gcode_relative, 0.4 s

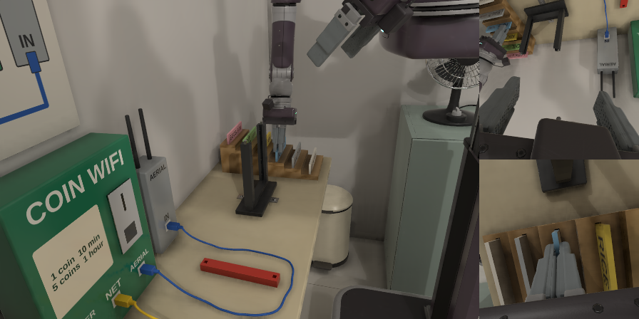R 409 -32 79, 0 27 -96, 100 -1 0, 5. L 234 313 404, 61 -29 -73, 45 89 2, 94. Camera 200 915 483, 31 -86 -41, -95 -30 -7

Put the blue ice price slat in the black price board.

T1 G91 G1 X0.6 Y-0.1 Z32.6 A0.0 B0.0 C0.0 S0.0
